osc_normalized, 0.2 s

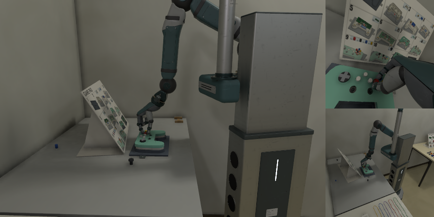R 184 431 836, -23 4 -97, 60 79 -11, 6, tips 15 32 125, 16 59 125, 6 46 62. Base. Camera -815 529 1178, 96 -17 -23, -18 -98 -1

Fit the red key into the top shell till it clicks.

[-0.001, -0.002, 0.035, 0.000, 0.000, 0.000, 0.83, 0.000, 0.000, 0.000, 0.000, 0.009, 0.005, 0.000, 0.000, 0.000, 0.000, 0.000, 0.000]
